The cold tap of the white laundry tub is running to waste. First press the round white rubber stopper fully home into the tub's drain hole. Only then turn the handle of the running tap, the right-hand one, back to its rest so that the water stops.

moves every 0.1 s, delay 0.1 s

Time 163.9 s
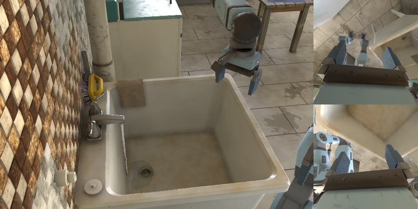C538 R556631436500600500422500562094e554584536 L572609326500600500422500562094e665573290

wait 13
L500500500
hold
hold
hold
hold
hold
hold
hold
hold
R495502498500501500500
R488504494499503501494
R478507488498505502500
R470510483498506502489
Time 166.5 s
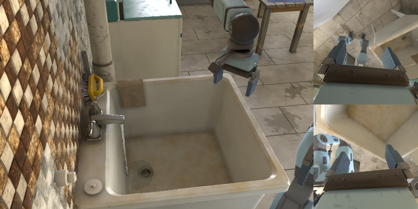C538 R551633433498600499425500566088e551582534 L572609326500600500422500562094e665573290

R467511481497507502500
R468511482497507502500e475472480
R469510483498507502494e476473481
R471509485498506503500e488499486
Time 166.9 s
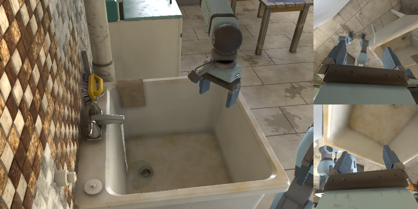C538 R537638425495600496432500573077e540571525 L572609326500600500422500562094e665573290

R474508486497505503500e501529493
R477508488498505502500e505539493
R474509486498506502495e503537489
R465512480498508503500
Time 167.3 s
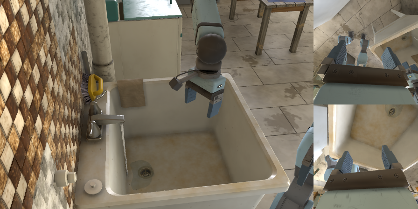C538 R527641420492599494438500578072e541585521 L572609326500600500422500562094e665573290

R457515476497509504494
R454516475497510504500
R454516475497510504494
R454515475498510505500
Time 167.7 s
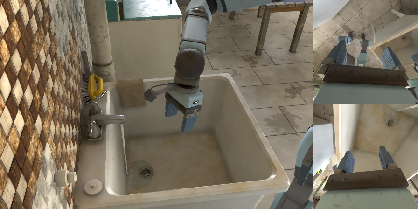C538 R508647410486599491449500586060e540603509 L572609326500600500422500562094e665573290

R453515476498510505495
R453516476498510505500
R453516476498510505494
R453515476498511506500
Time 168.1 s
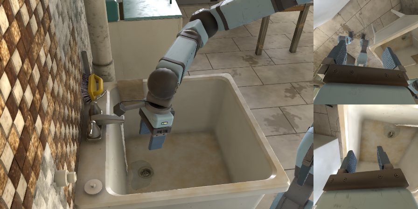C538 R488654399478597492463500593049e539614492 L572609326500600500422500562094e665573290

R453515476498511506495
R453516476498510505500
R454515477499510505495
R459513480499509505500
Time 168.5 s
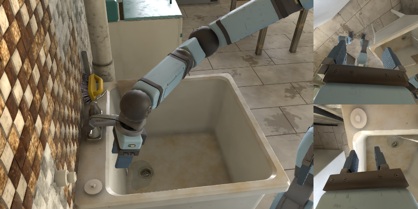C538 R467661388471595493478500597039e536618472 L572609326500600500422500562094e665573290

R466511484499507505500
R477508489499505503500
R487504494500503502500
R494502499
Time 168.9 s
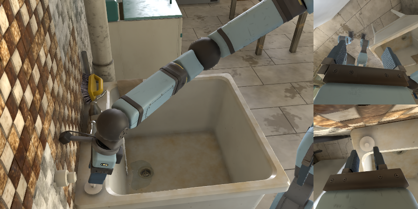C538 R455665381465594496487500599039e535618459 L572609326500600500422500562094e665573290

hold
hold
hold
R500500500
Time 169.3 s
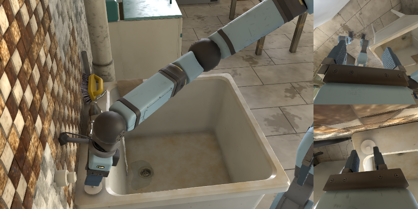C538 R454665381464593496487499599039e535618459 L572609326500600500422500562094e665573290

hold
hold
hold
R498503501499501500497
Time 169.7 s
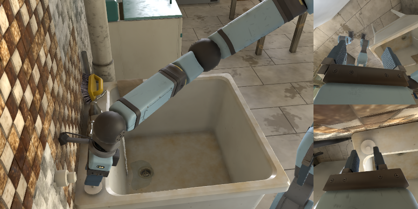C538 R454665381464593496487499599039e535618459 L572609326500600500422500562094e665573290

R495507501499501500493
R492513502500500500500
R491516502500500500495
R493516502
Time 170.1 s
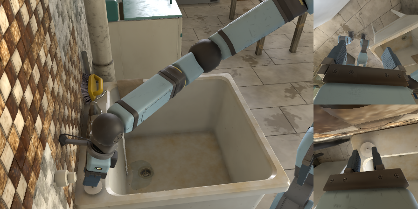C538 R451670382465593496488500599027e536619456 L572609326500600500422500562094e665573290

R496514501500500500497
R497510501
R499507500
R500504499
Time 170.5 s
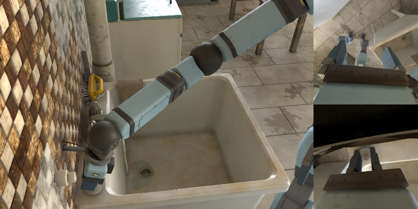C538 R449675382465593496488500599024e536619454 L572609326500600500422500562094e665573290

hold
hold
R500500500500500500475
hold
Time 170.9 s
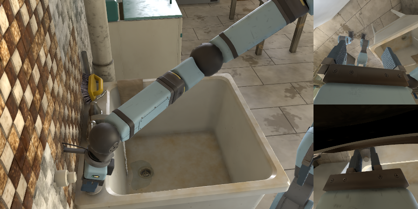C538 R449676382465593496488500599024e536619454 L572609326500600500422500562094e665573290

hold
hold
hold
hold
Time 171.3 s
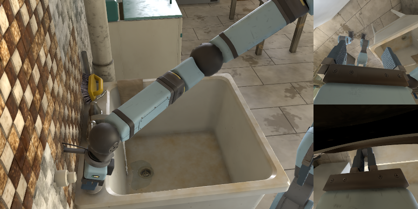C538 R449676382465593496488500599012e536619454 L572609326500600500422500562094e665573290

hold
hold
R501494501
R503488503
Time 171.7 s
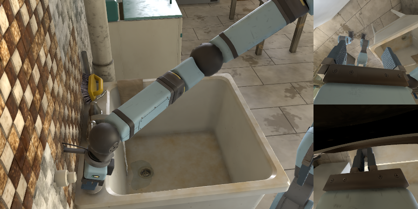C538 R449676382465593496488500599012e536619455 L572609326500600500422500562094e665573290

R511483509
R521482516e501500535
R531488523e505501546
R539496529e509502552
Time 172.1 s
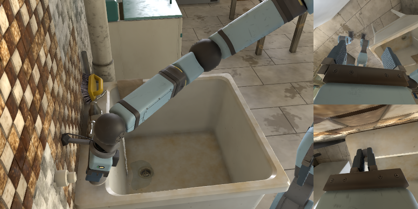C538 R456668387464593496488500599012e537619469 L572609326500600500422500562094e665573290

R541503533
R539508536
R534516537
R528524538
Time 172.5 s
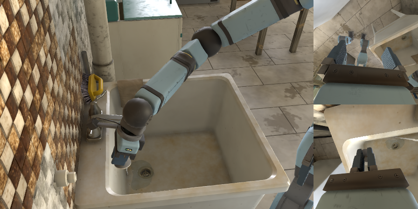C538 R473670402464593496488500599012e543619491 L572609326500600500422500562094e665573290

R522531539
R516534538
R513536537
R512537536
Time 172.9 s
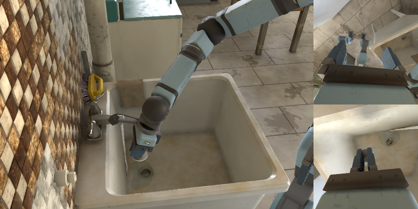C538 R482684419465593496488500599012e549618506 L572609326500600500422500562094e665573290

R512537537e511496521
R511537537e510496519
R510538536
R509540534
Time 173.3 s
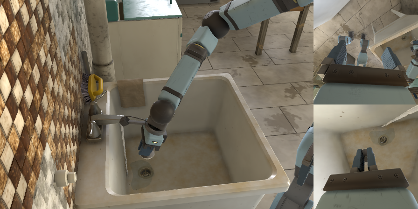C538 R487700435465593496488500599012e555617514 L572609326500600500422500562094e665573290

R506542531
R502544529
R497546525
R492546520
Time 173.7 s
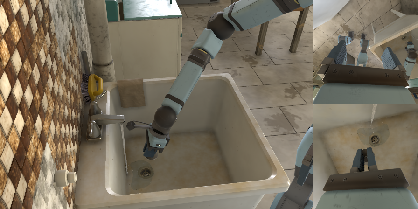C538 R489719448465594496488500599012e560623513 L572609326500600500422500562094e665573290

R489542514
R489536510
R492525506
R495514503
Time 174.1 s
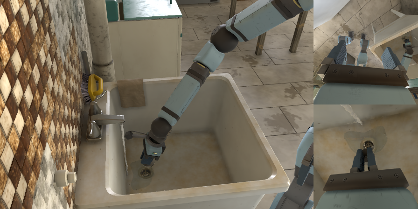C538 R484737454465593496488500599012e561631504 L572609326500600500422500562094e665573290

R498506501
hold
hold
hold
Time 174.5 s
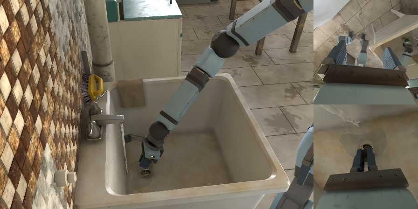C538 R483740455465593496488500599012e561632502 L572609326500600500422500562094e665573290

hold
hold
hold
R498505500501500500500
